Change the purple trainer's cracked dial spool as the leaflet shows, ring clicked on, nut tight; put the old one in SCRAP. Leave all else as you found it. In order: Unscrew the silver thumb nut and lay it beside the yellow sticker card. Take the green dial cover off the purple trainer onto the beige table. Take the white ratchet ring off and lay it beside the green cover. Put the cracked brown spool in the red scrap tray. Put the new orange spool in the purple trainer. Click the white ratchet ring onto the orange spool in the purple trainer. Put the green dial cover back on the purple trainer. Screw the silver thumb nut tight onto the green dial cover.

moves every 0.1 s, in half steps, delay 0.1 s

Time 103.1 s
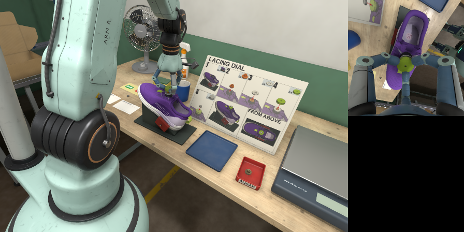C536 R497594428500600500431500428028t500477632i519510632m480510631e471479363

hold
R500500500500500500500
hold
R499500498
R499502498
R499504498
R500506500
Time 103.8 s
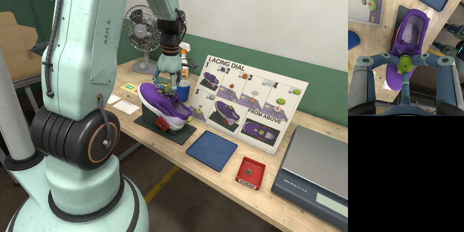C536 R497594428500600500430500428028t500477632i519510631m480510631e471479363

R500508500
R500508500
R500508500
R500508500
hold
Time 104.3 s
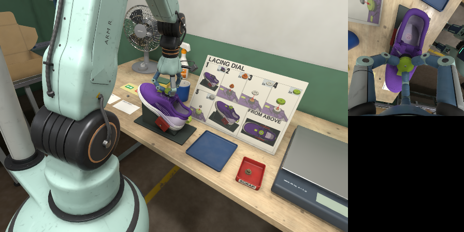C536 R497596428500600500430500428028t500477632i519510631m480510631e472479364

R500502500
R500502500
hold
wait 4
R499502498
hold
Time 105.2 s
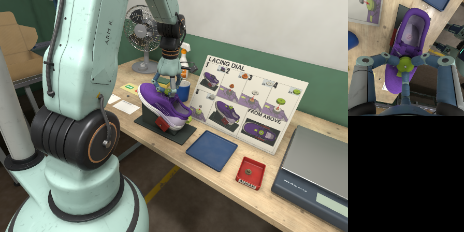C536 R497597428500600500430500428028t500476632i519510631m480510631e472479364

Rt500509495i490493494m511494493
hold
Rt500507496i492495495m509495495
Rt500502499i497498499m503498499
Rt500499500i500501500m499500500
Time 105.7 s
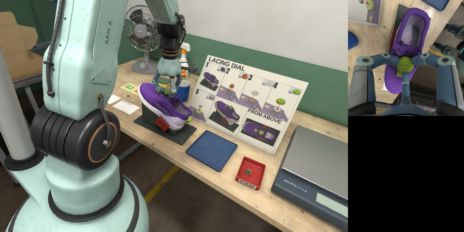C536 R497597428500600500430500428029t500476632i519510631m481510631e472479364

Rt500497500i502502500m497501500
Rt500495500i504503500m496502500
Rt500495500i506504500m495503500
Rt500497501i505503501m496503501
hold
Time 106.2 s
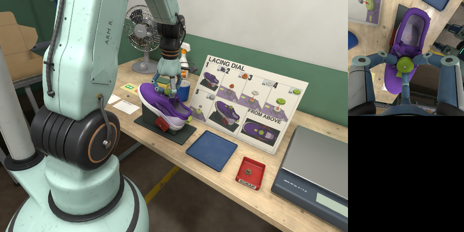C536 R497597428500600500430500428040t500470632i524513632m476513632e472479364

R500496500
R500480500m500501500
R496464505500498500500
R482456521500494500500
R467456539500488500500
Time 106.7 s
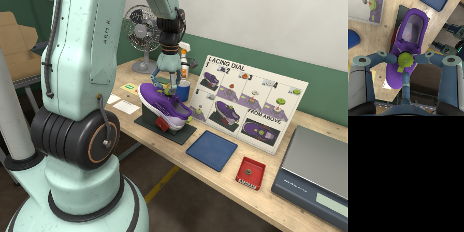C536 R496592428500600500431500427043t500470633i526515632m474515632e471478362

R450468558500482500500
R436480573500478500500
R431492578500478500500
R430498579501480502500
R428502580501480502500
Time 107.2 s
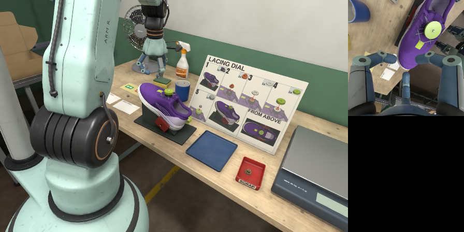C536 R480585446501600500445500416043t500470633i526515632m474515632e467480369

R431502578501480502500
R431508580501482502500
R433518577501484502500
R436534573500486500500
R440548568502486499500
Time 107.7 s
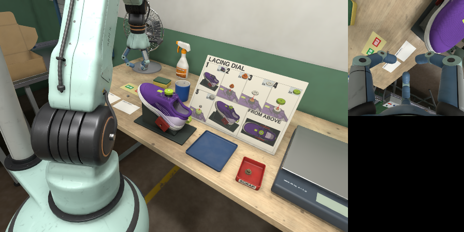C536 R462588467500600499460499408043t500470633i526515632m474515632e461490385

R448564562503488501500
R453578554503490501500
R461584545501492502500
R465590540501494502500
R470584536503494501500
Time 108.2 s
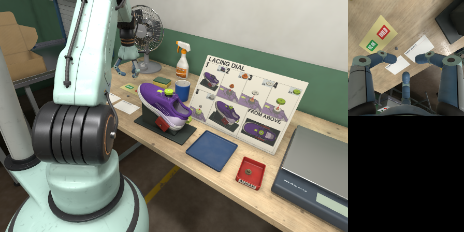C536 R448608482500600499470499405043t500470633i526515632m474515632e455506402

R474578531
R480570525503496501500
R485562518
R491548512
R496538505
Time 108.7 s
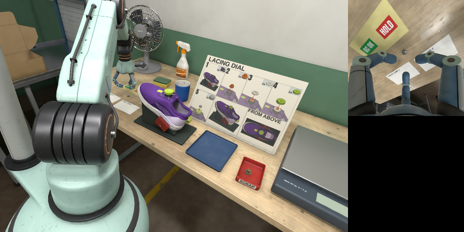C536 R442627489500600500473500404043t500470633i526515632m474515632e451522412

R498522501
R500508500
hold
hold
Rt500512500i490495500m510495500
Rt500504499i497498499m503498499
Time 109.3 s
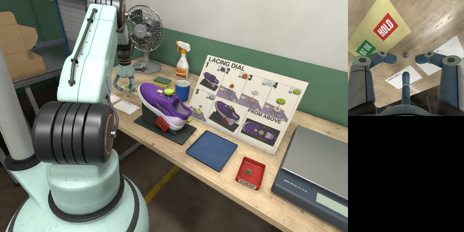C536 R442631489500600500473500404043t500470633i526514633m475515632e451525413

Rt500504500i497498500m503498500
Rt500502500i496498500m504497500
Rt500502500m504498500
Rt500503500i496498500m504498500
Rt500500499i499499500m501500500
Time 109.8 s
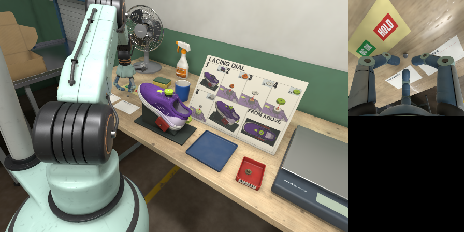C536 R442631489500600500473500404026t500478633i518510633m482510632e451525413

Rt500504498i494497497m505497497
Rt500503500i499499500m501499500
Rt500502499i496498498m504498498
Rt500500501i502501501m499501502
Rt500500501
R500508500
R498522501
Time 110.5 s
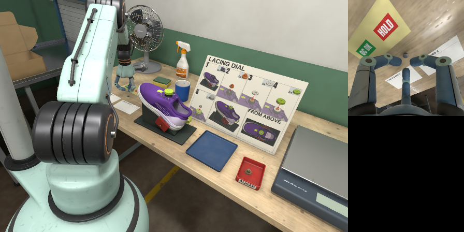C536 R442631489500600500473500404020t500481632i516509632m485509632e451525413

R499534503
R499540503
R500538500
R500528500
R500516500
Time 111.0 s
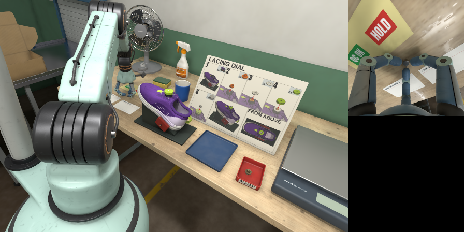C536 R442640489500600500473500404021t500481633i516509632m484509633e451530416

R500506500
hold
Rm499500500
hold
Rt500505500i496498500m504497500
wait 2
Rt500504500i496498500m504498500
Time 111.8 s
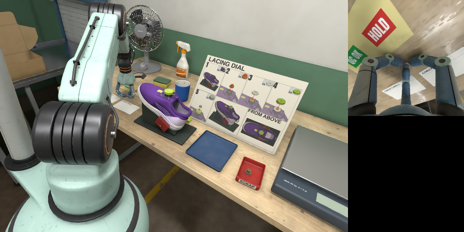C536 R442641489500600500473500404015t500485632i514508632m487508632e451532416

Rt500504500i496498500m500500501
Rt500501499i497498498m503498498
R500500500t500506495i490494492m510494492
R500494500t500511491i484491486m517490485
R500486500t500512491i484490486m517490485
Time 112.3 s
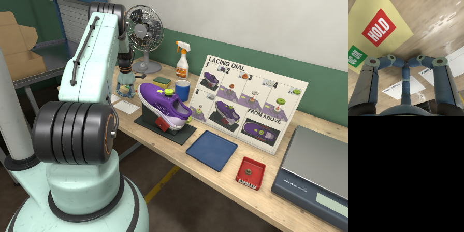C536 R442641489500600500473500404009t500488632i511507632m489506632e451531416

R500478500
R500482500i483491486
R500492500m516490486
hold
hold
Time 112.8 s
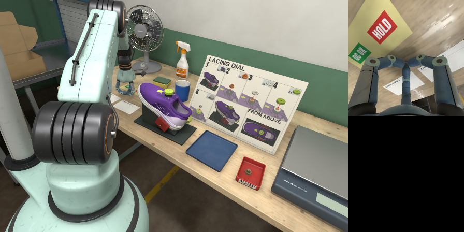C536 R442637489500600500473500404008t500488632i512506632m490506631e451529415

R500480500
R501458497
R507434492500498500500
R513420486
R521408477
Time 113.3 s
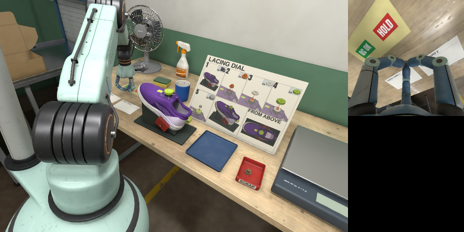C536 R442629489500600500473500404008t500488632i512506632m490506632e451523413

R528402468499502498500i482493485m515489486
R534398462
R536402459498502501500
R542410453498504501500
R550416446497506499500
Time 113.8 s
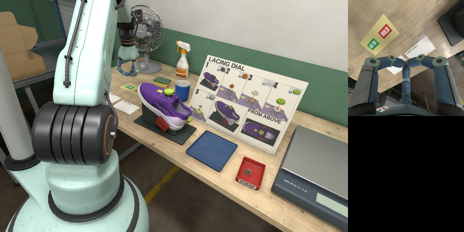C536 R450603480500600501472501404008t500488632i512506632m490506632e456504400

R558430435497508499500
R564448427497510499500
R570468421498512501500
R575482417498514501500
R575494417499514498500
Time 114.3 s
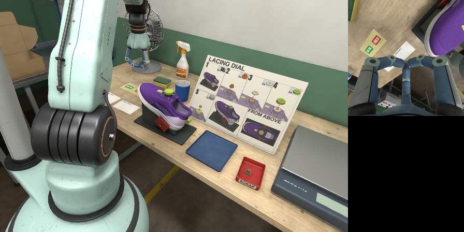C536 R466586463500600501465500406008t500488632i512506631m490506632e462488382

R575498417499516498500
R573500418497518499500
R570502421497518499500
R565506429499518498500
R555508439499516498500
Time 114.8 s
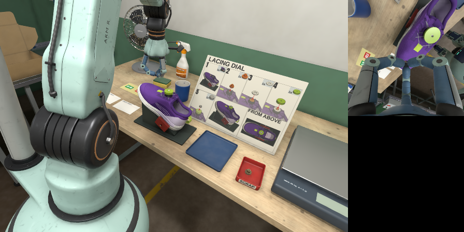C536 R486586440500600500451500413008t500488632i512506631m490506632e468479366

R544512452497514499500
R534518462497512499500
R519524478
R508524491500502500500
R502514499
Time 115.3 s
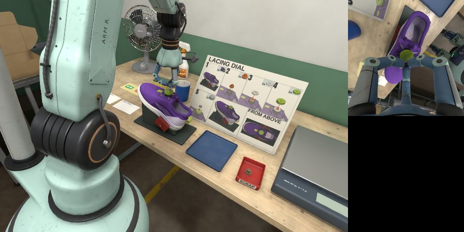C536 R497590428500600500441500419008t500488632i512506631m490506632e470478361

hold
Ri482494486m515488486
hold
hold
hold
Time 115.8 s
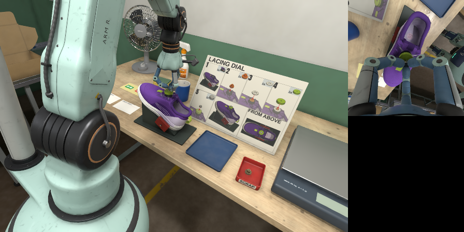C536 R497591428500600500441500419008t500488632i511506631m490506632e471478362

R500502500
R500504500
R500506500
R500508500
R500508500
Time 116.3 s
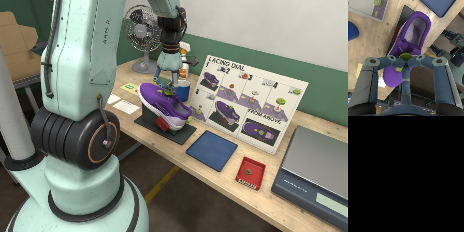C536 R497592428500600500441500419008t500488632i511506631m490506632e471478362

R501508502
R501506502
R500506500
hold
hold
R500504500500546500500t500510492i484493488m515489486
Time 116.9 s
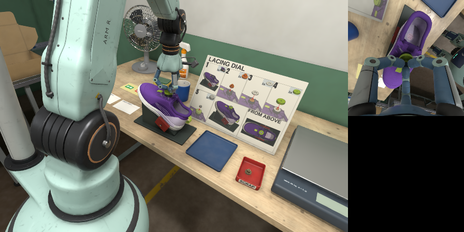C536 R497593428500600500441500419008t500488631i510507631m489506632e471479363

R500504500500592500500t500510493i485494489m514490488
R500504500500608500500t500509493i486494489m513490488
R502502499500612500500i486495490
R502502499500612500500t500509494i487495491m512490489
R500502500500612500500
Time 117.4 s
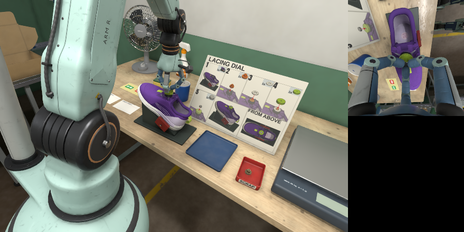C536 R497593428500600500402500480008t500488632i510507631m489506632e471478363

R500502500500612500500m512491489
R502502499500610500500
R502502499501612502500
R502502499501612502500
R500502500500612500500
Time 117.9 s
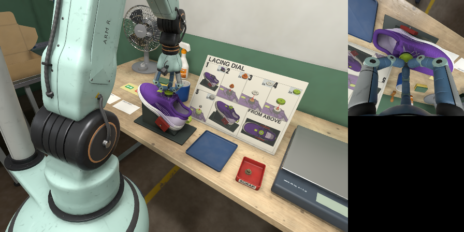C536 R497593428500600500433500574008t500488632i510507631m489506632e471478363

R500502500500612500500
R500502500500612500500
R500502500500612500500
R500502500500610500500t500508494i488495491
R502502499502608499500
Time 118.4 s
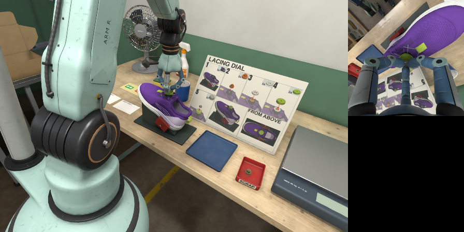C536 R497593428500600500530500595008t500488632i510507631m489506632e471479363

R500502500502610499500
R500502500500610500500
R500502500501610502500
R500502500502608499500
R500502500502610499500
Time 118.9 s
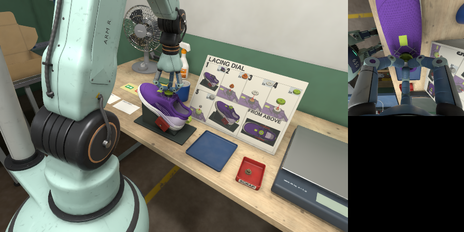C536 R497593428500600500597500524008t500488632i510507631m489506632e471479363

R500502500500610500500
R500502500500608500500
R500500500500608500500
R500498500502610499500
R500498500502608499500i489494492
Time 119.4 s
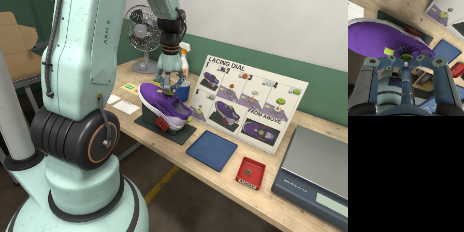C536 R497593428500600500570500429008t500488632i510507631m489506632e471479363

R500496500500608500500
R500496500500602500500
R500496500500564500500
hold
hold
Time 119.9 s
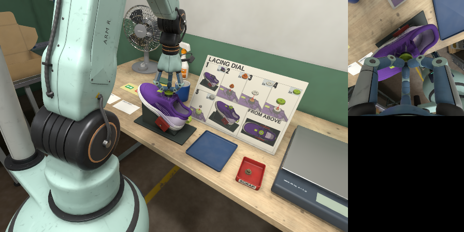C536 R497593428500600500489500401008t500488632i510506632m489505632e471478363

R500496500500500500500
hold
Rt500506495i492496494m509493492
Rt500502499i497498498m503498498
Rt500499500i501501500m499501500
Rt500497500i503502500m497502500
Rt500495500i505503500m495503500
Rt500495500i504502500
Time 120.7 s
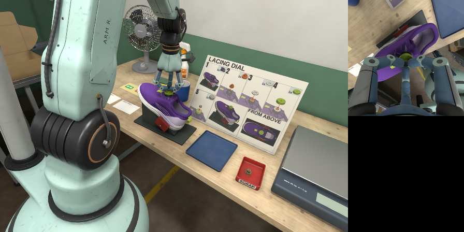C536 R497593428500600500488500401012t500486632i512507632m488506632e471478362

hold
Ri502500501
R500502500500492500500i501500501m499501501
R500502500500454500500t500500501
R500502500500414500500
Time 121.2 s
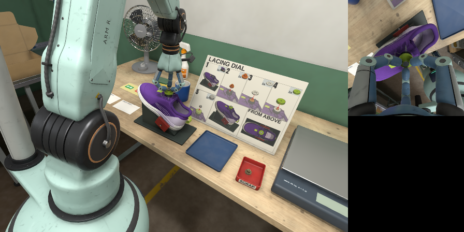C536 R497593428500600500495500400020t500482632i516509633m484509632e471478362

R500502500500396500500
R500504500500390500500
R500504500500390500500
R500504500500390500500
R500502500500390500500
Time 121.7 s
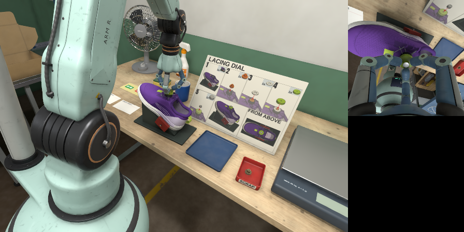C536 R497594428500600500580500440020t500482633i516509633m484509633e471479363

R500500500500392500500
R500500500500390500500
R500500500500390500500
R500500500497390499500
R500500500497390499500
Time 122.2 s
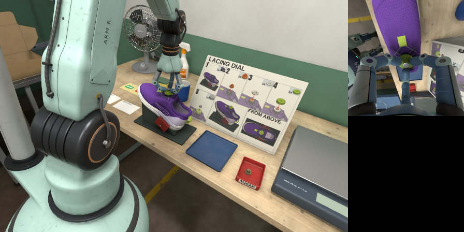C536 R497594428500600500592500538020t500482633i516509633m484509633e471479363

R500500500500392500500
R502500499500390500500
R502500499500390500500
R500500500498390501500
R498500501498390501500
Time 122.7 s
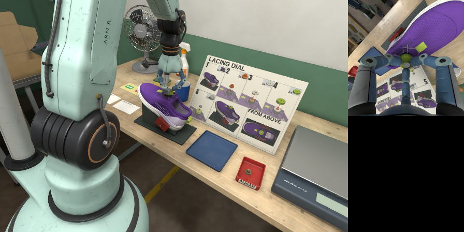C536 R497594428500600500515500599020t500482633i516509633m484509633e471479363

R500500500500390500500
R500500500500390500500
R500500500500390500500
R500500500500390500500
R500500500500392500500
